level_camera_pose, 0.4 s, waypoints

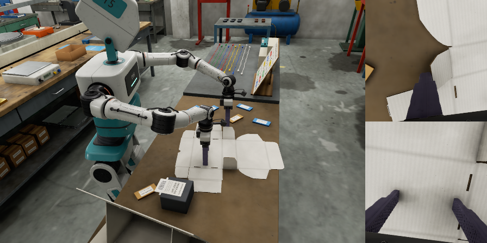R 73 885 1045, 0 100 0, -13 0 -99, 104. L 210 855 1263, -3 97 -23, -13 -23 -96, 0. Base. Camera 1700, -3 54 84, 100 5 0
R518721511500600500487500401104 L552714566497597477487477404000 B500500500

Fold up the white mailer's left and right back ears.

R518725511500600500487500401104 L552710559497597475487475404000
